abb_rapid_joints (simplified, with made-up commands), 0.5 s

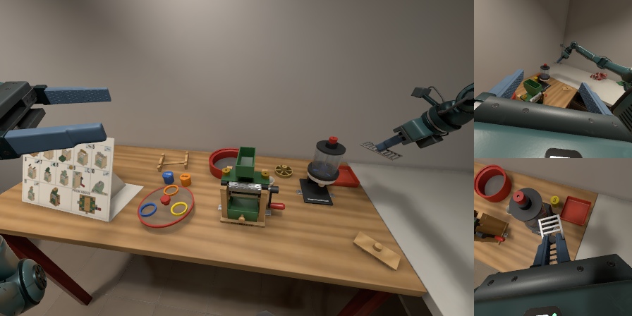R joints 79 51 -56 68 -95 77 -20, 641 -360 1166, 50 30 -81, 52 -85 1, 13. L joints 32 37 36 137 -74 87 -4, 328 232 1353, 55 -83 -7, -83 -54 -12, 110. Torso joints 488. Base. Camera 117 12 1435, 82 11 -56, 14 -99 0
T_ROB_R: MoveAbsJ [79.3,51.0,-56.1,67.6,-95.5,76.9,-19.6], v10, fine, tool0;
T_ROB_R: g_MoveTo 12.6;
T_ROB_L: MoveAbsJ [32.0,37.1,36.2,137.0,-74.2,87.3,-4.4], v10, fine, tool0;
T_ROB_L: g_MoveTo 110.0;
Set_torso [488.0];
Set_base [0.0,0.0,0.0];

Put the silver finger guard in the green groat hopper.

T_ROB_R: MoveAbsJ [86.6,44.9,-58.5,79.2,-102.9,83.0,6.6], v300, fine, tool0;
T_ROB_R: g_MoveTo 0.1;
Set_base [0.0,0.1,0.0];
